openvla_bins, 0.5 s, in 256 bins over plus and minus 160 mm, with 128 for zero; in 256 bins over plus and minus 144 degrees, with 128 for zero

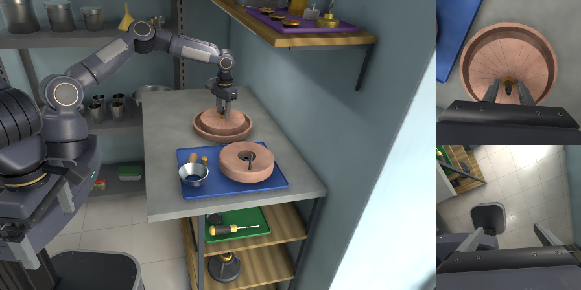R -291 151 514, -4 83 56, -5 56 -83, 110. L 22 -137 1238, -3 83 56, -65 -44 61, 40. Camera 653, 3 -83 -56

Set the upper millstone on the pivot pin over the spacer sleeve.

128 128 128 128 128 128 255 138 112 78 128 123 124 93
